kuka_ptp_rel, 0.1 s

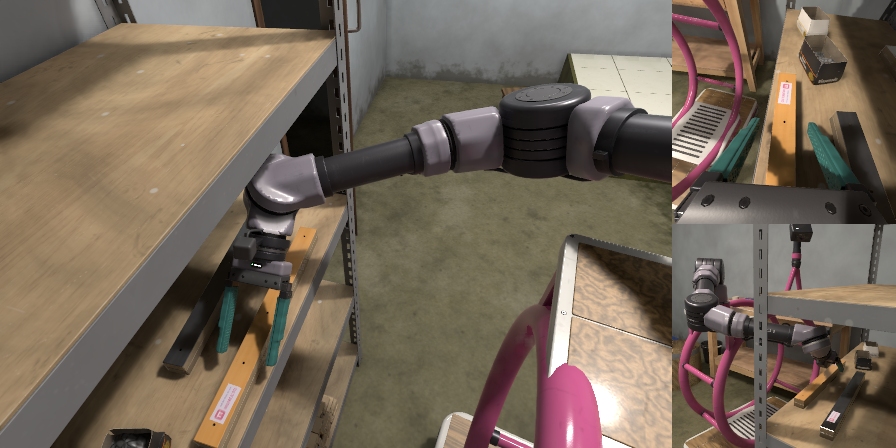R joints -50 107 87 74 145 -78 -57, 82 547 40, -75 -14 -65, -18 98 0, 70. Camera -80 273 560, 61 37 -70, 45 -89 -7

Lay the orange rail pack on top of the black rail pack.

PTP_REL {A1 -0.06, A2 0.15, A3 -0.37, A4 -0.25, A5 -0.60, A6 0.25, A7 -0.30}
